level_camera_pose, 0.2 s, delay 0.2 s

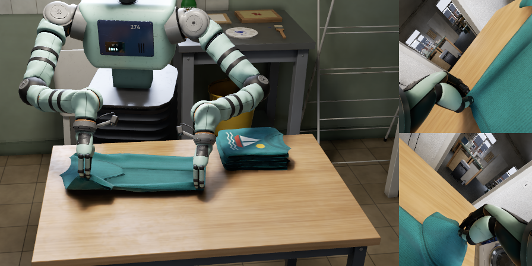R -297 854 1397, 0 100 -7, -4 -7 -100, 0, tips 13 36 102, 17 48 104, 3 45 103. L 15 908 1439, 0 100 -6, 4 6 100, 0, tips 14 -35 102, 18 -48 104, 4 -48 104. Base. Camera 941, 1 46 89, 100 -2 0
R426713599500600493496493400000t500500500i500500500m500500500 L504727610500600494504506600000t500500500i500500500m500500500 B500500500

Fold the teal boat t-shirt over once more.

R426708609499599490496490401000t501509497i500491497m500499500 L504726611500600490504510599000t500491496i499508497m500502499
